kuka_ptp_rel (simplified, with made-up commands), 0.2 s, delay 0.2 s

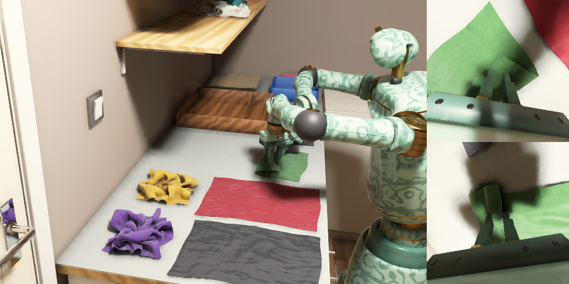R joints 107 25 -97 120 99 -105 43, 496 -66 21, 38 -2 -92, -92 5 -39, 20. L joints 115 24 -102 101 127 -97 45, 507 73 32, -1 0 -100, 86 50 -1, 18. Torso joints 194. Base. Camera 466 1579 740, 16 -91 -39, -98 -19 3

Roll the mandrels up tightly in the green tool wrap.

R: GRIP(16.3)
L: PTP_REL {A1 0.51, A2 0.00, A3 0.14, A4 -0.09, A5 0.69, A6 -0.37, A7 0.01}
